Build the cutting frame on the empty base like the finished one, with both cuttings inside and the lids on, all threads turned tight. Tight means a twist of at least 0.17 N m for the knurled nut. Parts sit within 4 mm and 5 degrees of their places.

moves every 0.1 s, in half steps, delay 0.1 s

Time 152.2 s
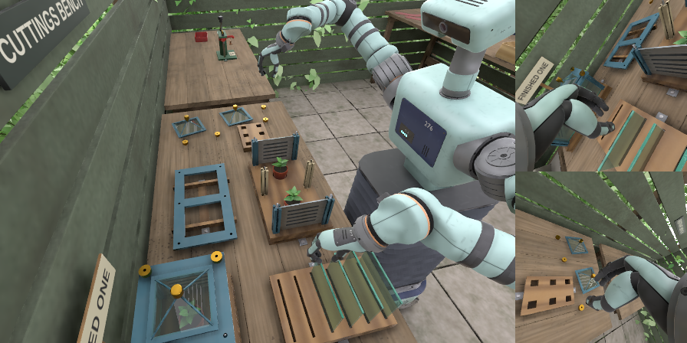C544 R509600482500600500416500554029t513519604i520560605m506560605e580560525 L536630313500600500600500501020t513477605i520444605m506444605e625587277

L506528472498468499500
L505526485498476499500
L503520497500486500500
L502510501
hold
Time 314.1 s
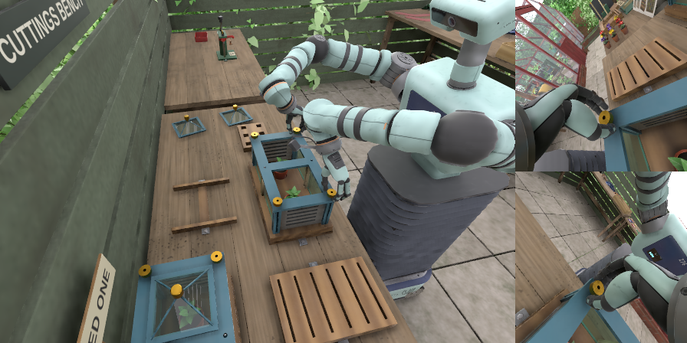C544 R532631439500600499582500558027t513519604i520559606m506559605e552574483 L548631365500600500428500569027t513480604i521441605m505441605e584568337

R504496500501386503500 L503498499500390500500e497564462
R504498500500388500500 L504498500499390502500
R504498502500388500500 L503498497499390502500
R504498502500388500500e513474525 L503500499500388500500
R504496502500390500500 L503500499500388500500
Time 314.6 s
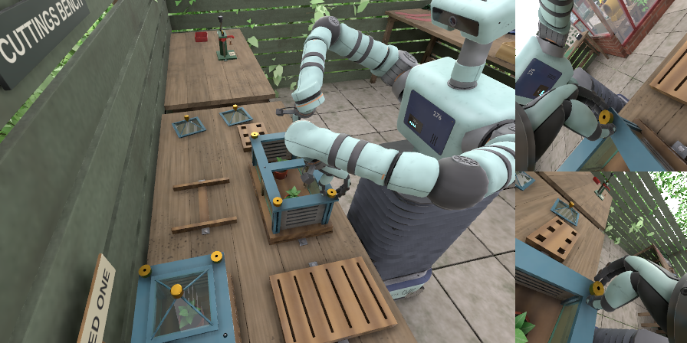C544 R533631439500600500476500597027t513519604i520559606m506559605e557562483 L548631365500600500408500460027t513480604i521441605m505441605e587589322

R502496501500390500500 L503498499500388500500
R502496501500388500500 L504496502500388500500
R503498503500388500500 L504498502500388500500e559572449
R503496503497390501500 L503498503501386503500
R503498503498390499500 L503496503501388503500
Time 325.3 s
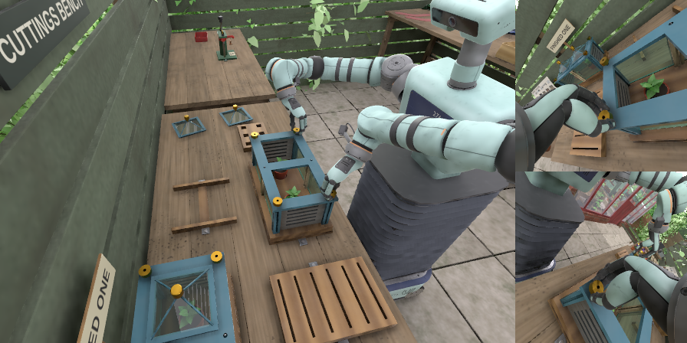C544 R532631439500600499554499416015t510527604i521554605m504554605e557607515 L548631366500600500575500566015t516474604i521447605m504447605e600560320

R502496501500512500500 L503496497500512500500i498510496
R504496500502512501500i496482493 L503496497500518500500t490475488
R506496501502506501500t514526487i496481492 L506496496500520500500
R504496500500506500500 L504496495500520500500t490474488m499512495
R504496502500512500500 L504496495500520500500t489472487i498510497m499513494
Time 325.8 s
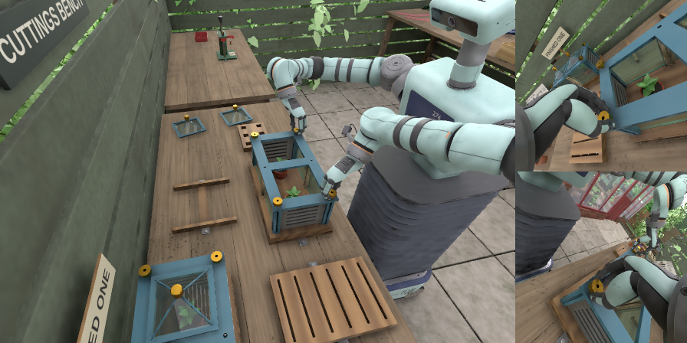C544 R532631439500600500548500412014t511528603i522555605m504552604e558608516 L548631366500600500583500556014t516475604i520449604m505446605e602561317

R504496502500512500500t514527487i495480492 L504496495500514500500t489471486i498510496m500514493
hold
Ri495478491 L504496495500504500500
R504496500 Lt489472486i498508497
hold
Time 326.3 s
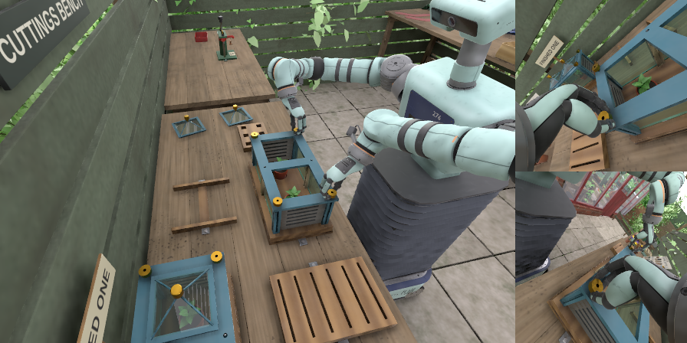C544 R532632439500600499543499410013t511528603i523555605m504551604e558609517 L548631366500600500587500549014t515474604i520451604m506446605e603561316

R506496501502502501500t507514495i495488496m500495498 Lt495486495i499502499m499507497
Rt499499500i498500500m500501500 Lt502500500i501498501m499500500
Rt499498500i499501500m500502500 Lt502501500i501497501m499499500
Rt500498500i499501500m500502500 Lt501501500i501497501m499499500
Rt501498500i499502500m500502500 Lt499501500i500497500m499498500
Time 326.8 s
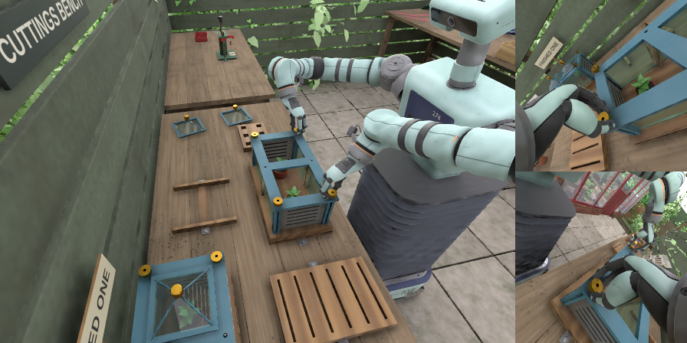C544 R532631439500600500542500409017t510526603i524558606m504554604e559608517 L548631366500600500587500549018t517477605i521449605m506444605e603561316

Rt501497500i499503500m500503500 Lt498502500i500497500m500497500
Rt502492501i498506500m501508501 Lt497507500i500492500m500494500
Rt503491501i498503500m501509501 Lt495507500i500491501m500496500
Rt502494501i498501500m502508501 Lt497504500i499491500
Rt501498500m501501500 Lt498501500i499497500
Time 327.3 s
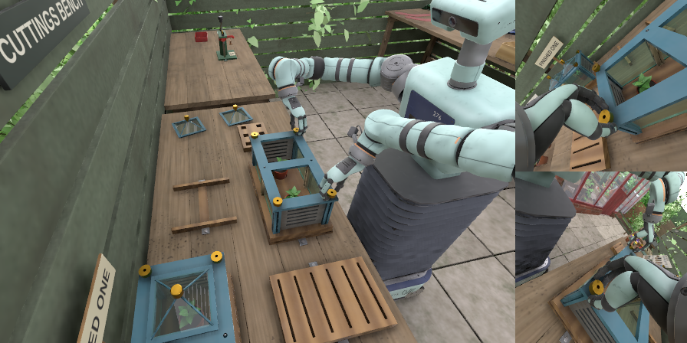C544 R533631439500600500542500409033t512517605i521562606m505563605e559608517 L548631365500600500587500549032t513484605i521438605m506439605e604561315

Ri499499500 Lt500499500i499500500
Rm500497500 Lt500499500
Li500501500
hold
hold
R503488499500452500500i500499500 L501488498500454500500t500499500i500501500m499501500
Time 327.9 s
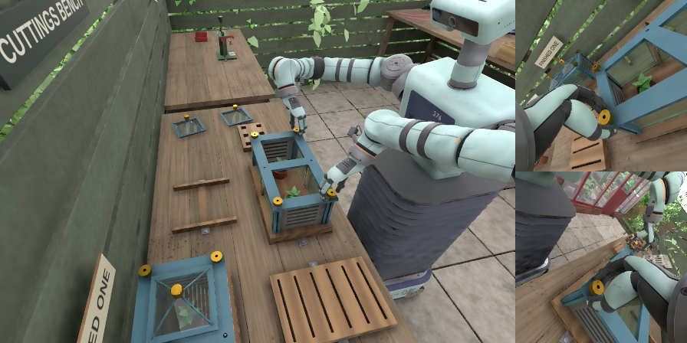C544 R533631439500600500542500409031t512518604i520561606m505561605e558608517 L548631366500600500587500549032t513483605i520439605m506439605e604561316

R503478499500402500500 L501476498500408500500
R500466500500386500500 L500468500499394502500
R502460501500384500500 L502460501499392502500
R505458498499386502500 L504460500500392500500
R505460498501386503500 L506462501500392500500
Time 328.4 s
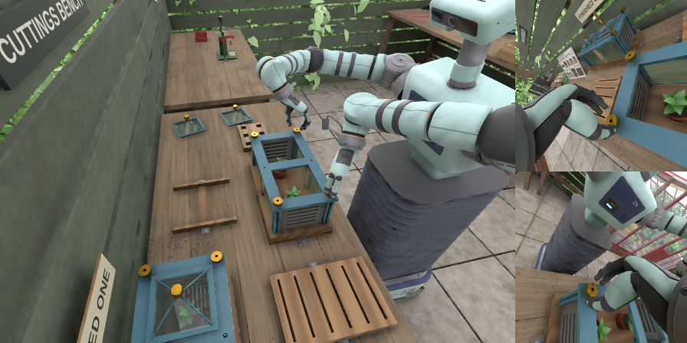C544 R532625439500600499598499479031t512518604i520560606m505561605e551586497 L548624365500600500520500598030t513482605i520439605m505440605e593556333

R505462498501384503500e516374407 L504464500498392499500e485500530
R503464497502384501500e533374410 L502468501498392499500e475514533
R502476501502386501500e535402428 L502482501498394499500e478518525
R503488503501386503500 L502492501500396500500e483522510
R501494503501384503500 L502496501500396500500e482542486
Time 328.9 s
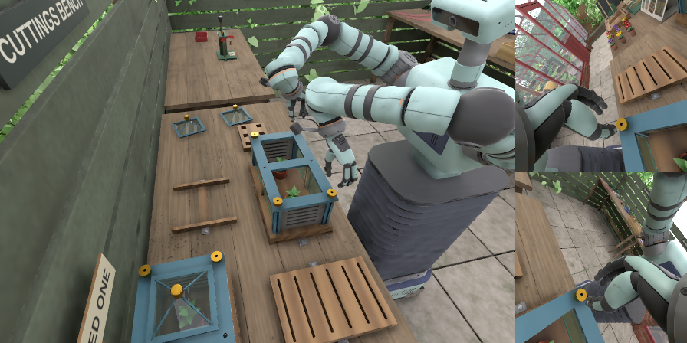C544 R532617439500600499555501584031t512518604i520560606m505561605e558558479 L548617365500600500419500559030t513482605i520439605m505440605e588558340

R502496501502384501500 L504498502500394500500
R503496499500384500500 L504500500500394500500
R504496500500386500500 L503498499500394500500
R504496500500388500500 L503498499500394500500
R504496502500388500500 L504500500499394502500
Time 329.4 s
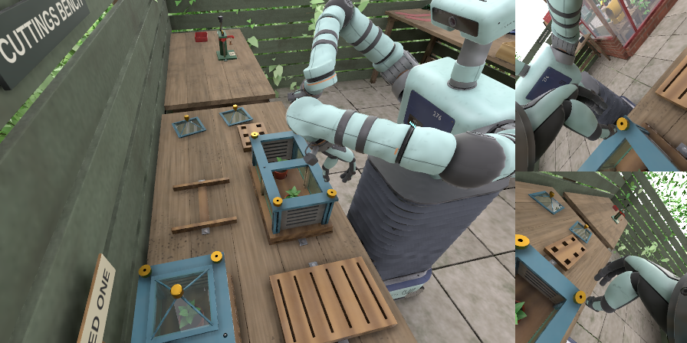C544 R532617439500600500449500586031t512518604i520560606m505561605e564549486 L548617365500600500408500461030t513482605i520439605m505440605e588578324

R502498501500388500500 L504498502499394502500
R502498501497386501500 L504498502500392500500
R503498503498386499500e510542607 L501498503500392500500
R503498503500388500500 L501498503502392501500e553552449
R500498504498388499500 L501496503501392503500
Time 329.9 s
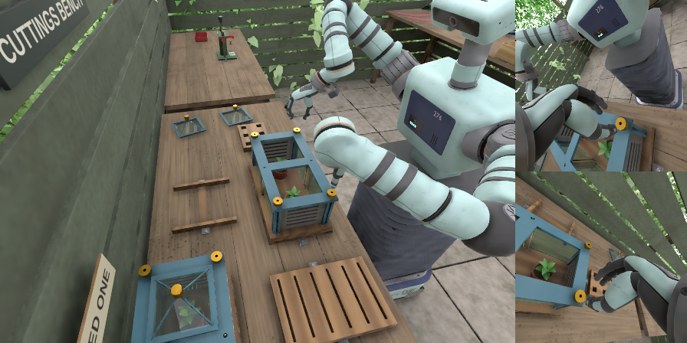C544 R533617439500600501400500503031t512518604i520560606m505561605e569555513 L548617365500600499476499403030t513482605i520439605m505440605e601595307

R501498503498396499500 L504498502499394502500
R499496502497436501500 L504498502502394501500
R497496501 L502496501502400501500
L502496501502438501500
hold
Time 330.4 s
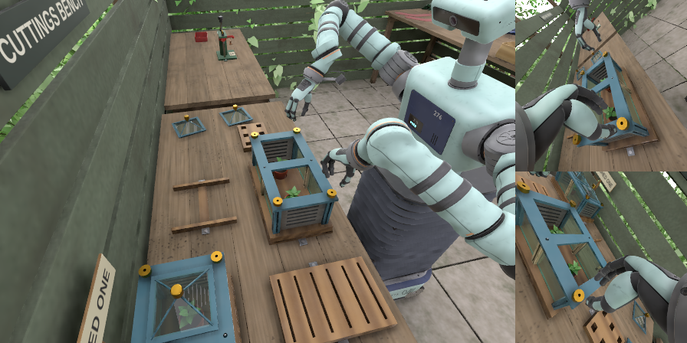C544 R533617439499600500416499445031t512518604i520560606m505561605e572562523 L548617365500600499567500426030t513482605i520439605m505440605e612597299

hold
hold
B501500500
B508500500
B520500500
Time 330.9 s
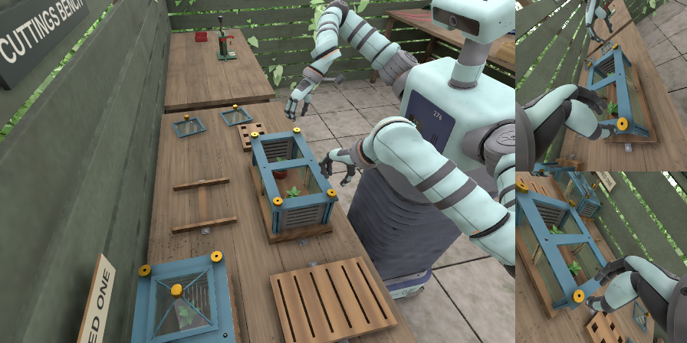C544 R532617439500600500416500446031t512518604i520560606m505561605e571562523 L548617365500600500568500427030t513482605i520439605m505440605e611597299

B532501500
B543501500
B549501501
B551501501
B547500500
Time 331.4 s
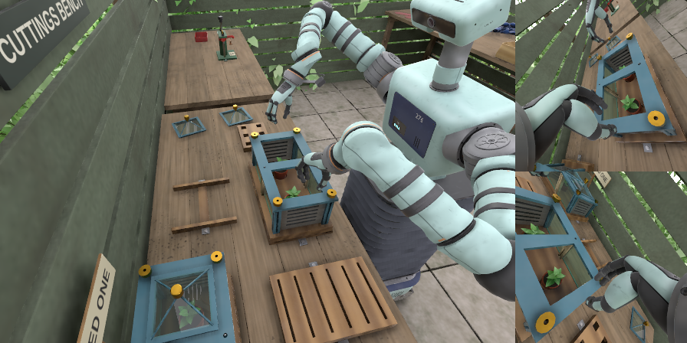C544 R510618433500600500416500446031t512518604i520560606m505561605e548562517 L526618360500600500568500427030t513482605i520439605m505440605e588597293

B540500500
B529501500
B516501500
hold
hold
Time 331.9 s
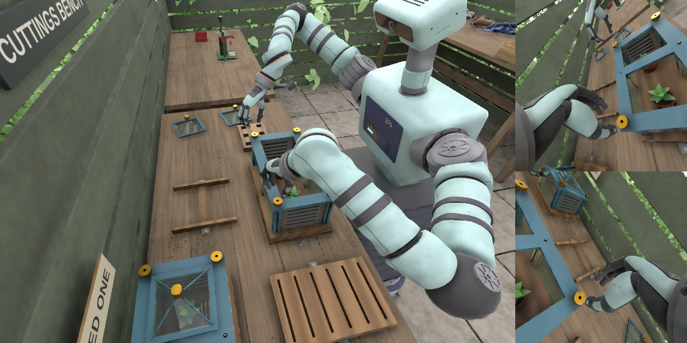C544 R494617430500600500416500446031t512518604i520560606m505561605e536562515 L510617356500600500568500427030t513482605i520439605m505440605e576597290

hold
hold
hold
hold
hold
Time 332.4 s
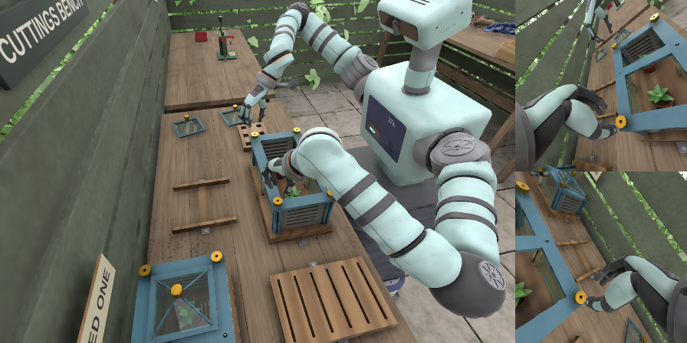C544 R495617430500600500416500446031t512518604i520560606m505561605e535562514 L511617357500600500568500427030t513482605i520439605m505440605e575597290

hold
R510510507 L509510504
R511526509t500502500i500499500m500498500 L508526506t500499500i500501500m500501500
R507538505t500503500i500497500 L504536506t500496499m500502499
R504544502t500501500i500499500 L501544503t500499500m500501500
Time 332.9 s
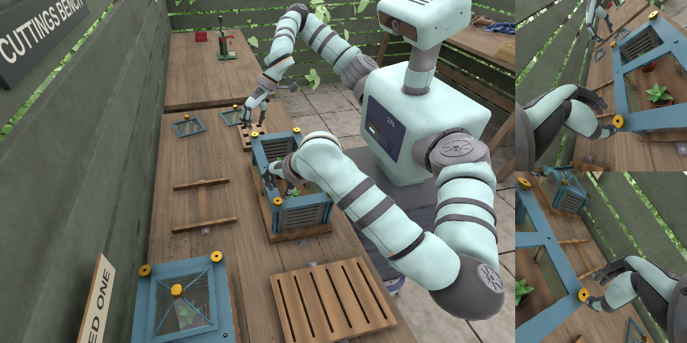C544 R497621431500600500416500446029t513518604i520560606m505560605e535564515 L512621357500600500568500427029t513481605i520440605m505440605e576600290

R502540501t500501500 L502540501t500497500m500501500
R502530501 L503528499t500494499i500502500m500503500
R504516502 L504514500t499501500i500501500m501500500
L504502502m500499500
Lm500498500
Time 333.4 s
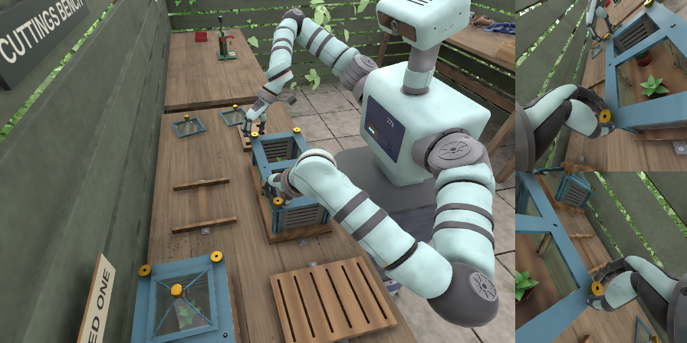C544 R497630431500600500416500446027t513520604i520559606m505559605e533567515 L512630357500600500568500427024t513478604i520441605m505442605e577603289

Rt500502500i500496500m500498500 Lt500498500i500502500m500503500
Rt500504500i500494500m500495500 Lt500495500i500504500m500504500
Rt500504500i500494500 Lm500505500
R503498499t500504500i500499499m500495500 Lt500496500i500504500m500499500
Rt500499500i499498499m500499500 Lt500499500i499500500m500501500
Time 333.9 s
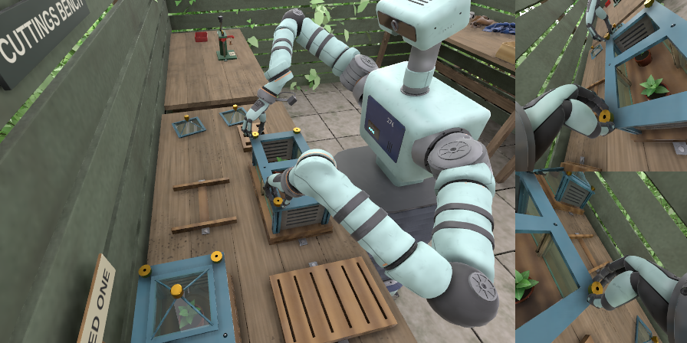C544 R497630431500600500416500446020t513523604i521555606m505555606e533567515 L512630357500600500568500427020t513476605i520444605m505444605e577603289

Rt500504499i499496499m500498499 Lt500496499i499502500m500503499
Rt501506498i499494499m500497498 Lt501493498i499503499m500505498
Lt501495499m500503499
Lt500494499i500504499m500504499
Rt501506499
Rm500497499
Lt501493498m500504499
Li499504499
R504496502500506500500m500496499 L502498501500508500500
R504498502500546500500t501507498 L502498501500546500500
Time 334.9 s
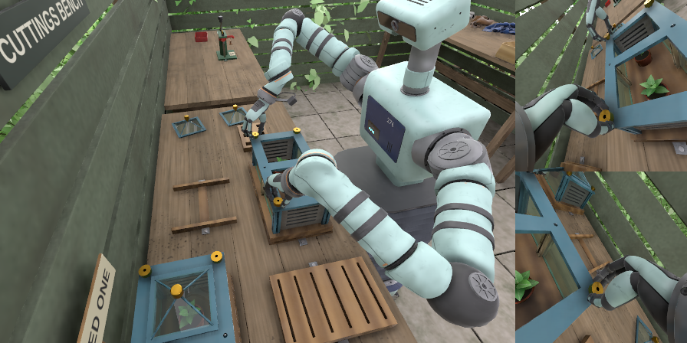C544 R497630431500600500415500447018t513524604i520554605m505555605e533567514 L512630357500600500566500425018t513475604i520444605m505444605e577603290

R503498499500590500500i499495499 L503498499500588500500
R501498498500610500500t501508498i499494498e461466405 L501498498500608500500t500492498i500505499m500504499
R501498498500612500500m500495498 L500498500500612500500
R503496499500614500500t502508498 L502498501499614502500t499492498
R504496500502614501500i499495499 L502498501499612502500m500505498
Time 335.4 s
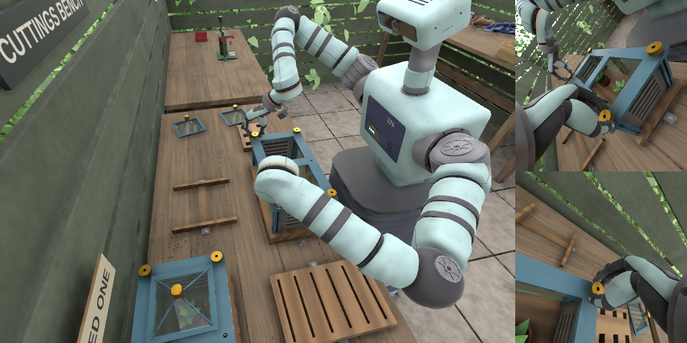C544 R496630431500600499409501540018t512524604i520553605m505555605e524560492 L512630357500600500476500403018t513475604i521445605m505444605e564600298

R504496500502612501500 L501498503499612502500i499505499
R503496499500612500500 L501498503499614502500
R502498501500614500500 L503496503497612501500
R502498501500612500500 L503496503497612501500
R502496501500610500500 L503498503500612500500
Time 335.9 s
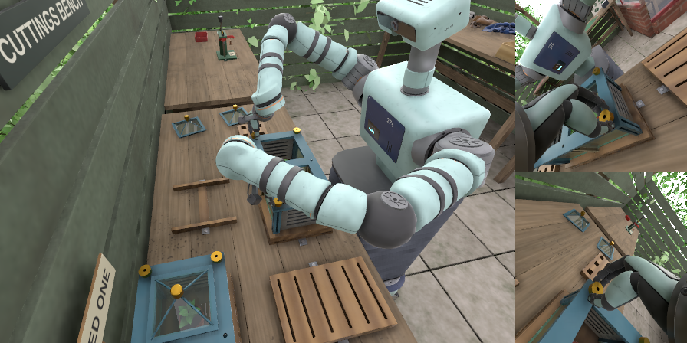C544 R496630431500600499493501600018t512524604i521554606m506555605e519562474 L512630357500600500403500475018t513475604i521445605m505445605e549582316

R502496501500610500500e480546487 L504498502499612502500
R504498502500610500500 L504496502497614501500
R504498502500610500500 L504496502497614501500
R502498501500610500500 L506498501499612502500
R503498499500612500500 L506498501500612500500
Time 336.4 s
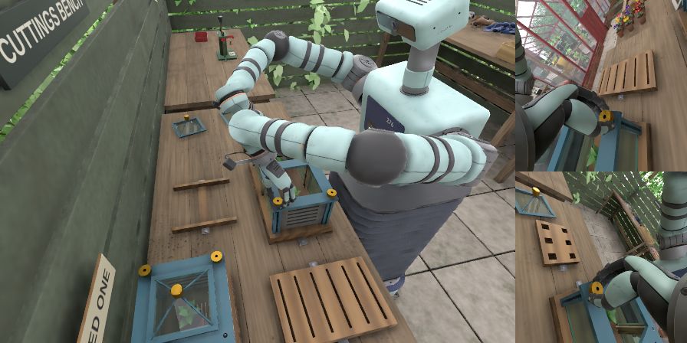C544 R496630431500600500584500554018t512524604i521554606m506555605e514576477 L512630358499600500432499573018t513475604i521445605m505445605e548565329

R504498502500612500500 L504496500498612499500
R504498502500610500500 L503496499500612500500e524474480
R504498502500612500500e510594572 L504498500500612500500
R504498500500612500500 L504498500500612500500
R502498501500612500500 L504496500500610500500
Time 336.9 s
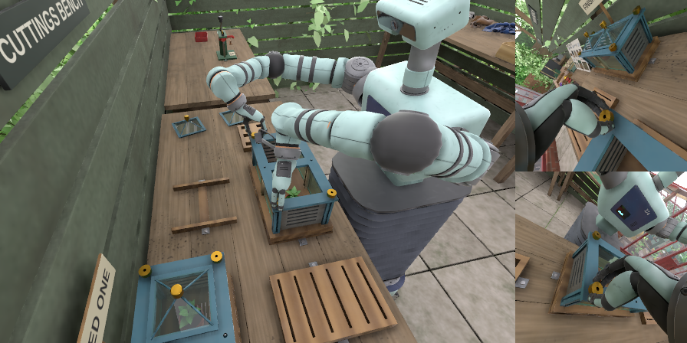C544 R496630431500600500588500452018t512524604i521554606m506554605e516600497 L512630358500600500533500594018t513475604i521445605m505445605e557557322

R503498499499612502500 L503496499500610500500
R503498499499612502500e537562560 L503498497500610500500
R504498500500612500500 L503498497501610498500
R504498500499612502500 L503498497503610499500
R503498497499604502500t502506499i499496499m500497500 L502498496502602501500t499494498i499503499m500503499
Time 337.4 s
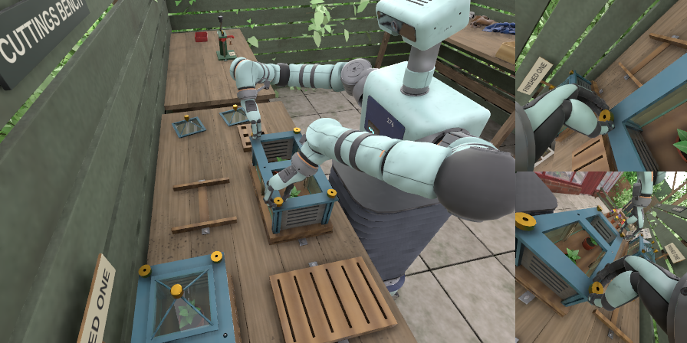C544 R496630432500600501499501400018t512524604i521554606m506555605e526614513 L512630358500600499599500516018t513475604i521445605m505445605e573562302

R503498499497568501500t501502500i500498500m500499500 L501496498502566501500t500498500i500501500m500501500
R503498499497520501500t500499500i500501500m500501500 L501496498502520501500t500501500i500499500m500499500
R502498501500460500500t500499500i500501500 L500498500503460499500t500502500i500499500
R502498501502410501500t500498500i500502500m500502500 L499498502503410499500t500502500i500498500m500498500
R500498500502390501500t500498500i500503500m500502500e466476457 L499498502500390500500t500503500i500498500m500498500
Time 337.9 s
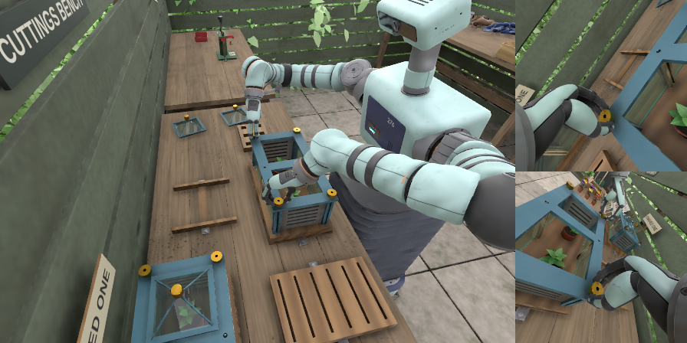C544 R497630431500600500503500400022t512522604i521555606m506556605e526614513 L512630358500600500598500520022t513477604i521443606m505443605e573562301

R500498500500388500500t500498500m500502500 L500498500500386500500i500498500m500497500
R503496499499388502500i500504500 L500496500499386502500
R503496497499386502500t501499500 L502496501499384502500m500499500
R503496497499386502500i499501500 L504496500500384500500t500501500i499500500
R503494497499388502500m500501500 L503496499500386500500
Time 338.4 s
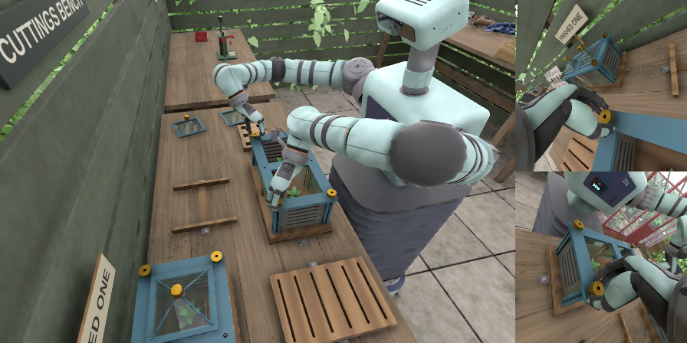C544 R496631431500600500590500456027t512520604i521560606m506558605e516599497 L512630358499600501529500596026t513479604i521441606m505440605e556558322

R503496497501388503500 L503498499500386500500
R503496497501388503500 L503498499500388500500
R503496499502386501500 L502498501500388500500
R503496499502386501500 L502498501500388500500
R503496499499386502500 L503498499500390500500
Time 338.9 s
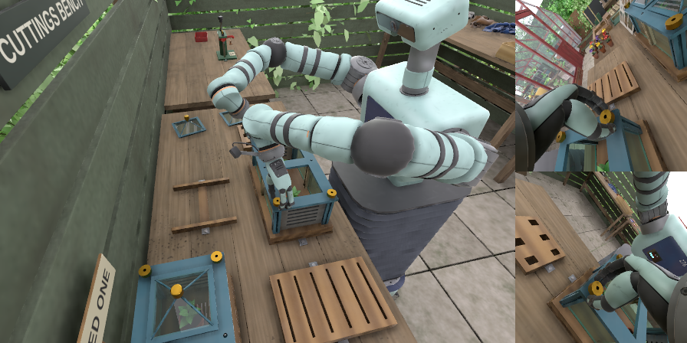C544 R496630431500600500582500558027t513520604i520559606m506559605e514576477 L512630358499600500428500569027t513480604i520441606m505440605e548566329

R504498500499386502500 L503498499500390500500e492560468
R504498500502386501500 L503498499502390501500
R504498500502388501500e515464500 L503498497502390501500
R504498500500388500500 L503500497500388500500
R504496502500388500500 L503500499500388500500
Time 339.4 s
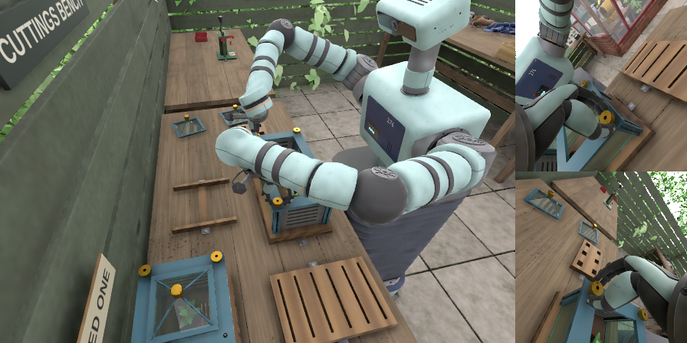C544 R496630431500600500475500597027t513520604i520559606m506559605e519563474 L512630357500600500408499460027t513480604i520441606m505440605e550585315

R504496502500390500500 L504496502500388500500
R504496502500390500500 L504496502500388500500
R504496502500390500500 L504498502502388501500
R503498503500390500500e516514588 L504498502501386503500
R501498503500390500500 L503498503499388502500
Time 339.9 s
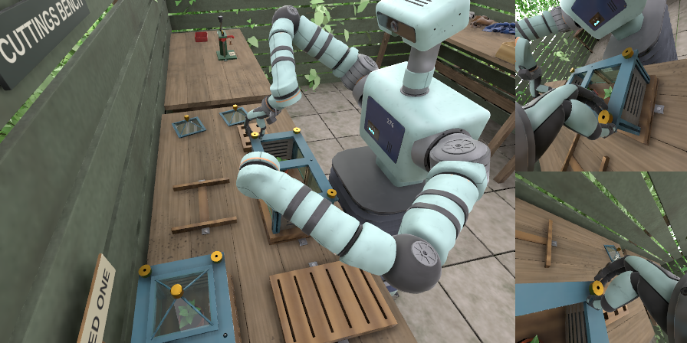C544 R497630431500600501406500535027t513520604i520559606m506559605e524559492 L512630357500600499482499402027t513480604i520441606m505440605e565602297

R501498503498388499500t500502500i500495499m500497500 L503496503502388501500t500497500i500504500m500503500
R500498504498388499500t500504500i500493499m500495500 L503496503502388501500t500495500i500506500m500501500
R500498504498398499500i500494500m500495500 L503496503501396503500i500506500
R498496504497438501500t500504500i500501500m500497500 L501496503501436503500t500496500i500500499
R499496502497480501500m500501500 L502496501502478501500t500499499i500503499m500502499
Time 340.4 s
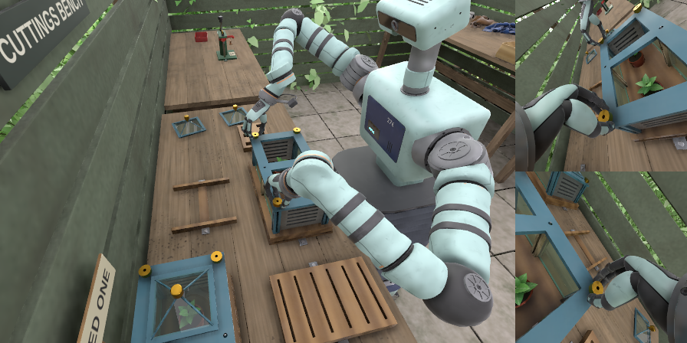C544 R497630431499600500416499446020t513523604i520556606m506556606e532567514 L512630357499600499567500426020t513476605i520445606m505441606e577605290

Rt500499500i500497499m500499499 Lt500495499i499504499m500504499
Rt500503499i499493499m500497499 Lt500496499
Rt500507498i499492498m500494498 L502498501t500497499
Rt501509498 Lt500497499
R504498500501526498500i499494499 L503498499500526500500t501495499i499504499m500503499
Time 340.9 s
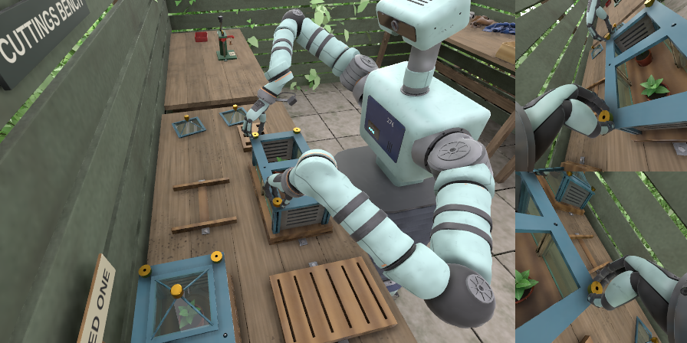C544 R496630431499600500416499445018t513524604i520554605m506554605e533567515 L512630358499600500568500427019t513476604i520446606m505443605e577605290

R504498500501572498500 L503498499498572499500t501493498
R503498499500602500500 L501498498498602499500i499505499m500503499
R502498496500612500500e462466403 L501498498501610498500t499493498m500503499
R501498498500614500500 L500498500501612498500t498493498i500505498m500504499
R502498501500614500500 L499498502500612500500
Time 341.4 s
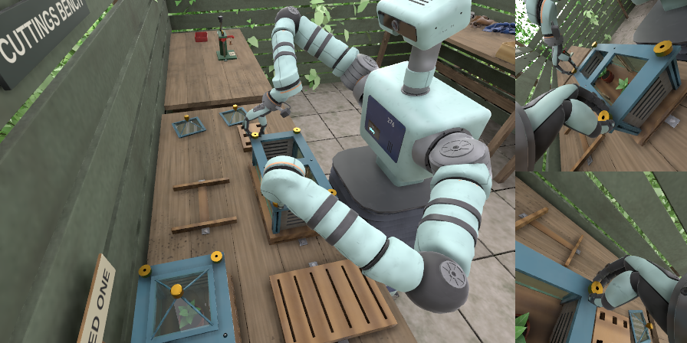C544 R496630431500600500405501530018t512524604i520554606m506554605e524560495 L512630357500600500486500401017t514474604i520447605m505443605e566602297

R503498499500614500500 L501498503499612502500
R503498499502614501500 L503496503498612499500
R502498501502612501500 L500496504498612499500
R502498501500614500500 L500496504497612501500
R504498502500614500500 L503496503497612501500
